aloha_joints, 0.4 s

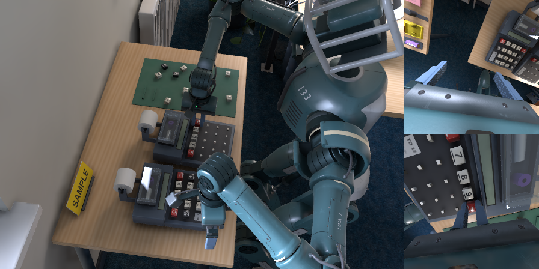R joints 96 26 -113 108 -91 70 -5, 397 -73 837, 0 0 -100, 100 -6 0, 17. L joints 117 85 -89 116 -75 114 -138, 328 401 1066, 0 0 -100, 15 -99 0, 110. Torso joints 353. Base. Camera 353 848 1963, 2 -61 -79, -99 -11 7
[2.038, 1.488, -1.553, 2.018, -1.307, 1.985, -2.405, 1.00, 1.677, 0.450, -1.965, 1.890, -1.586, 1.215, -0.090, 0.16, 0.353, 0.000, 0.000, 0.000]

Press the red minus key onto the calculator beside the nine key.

[2.038, 1.488, -1.553, 2.018, -1.307, 1.985, -2.405, 1.00, 1.679, 0.450, -1.963, 1.891, -1.583, 1.216, -0.091, 0.30, 0.353, 0.000, 0.000, 0.000]
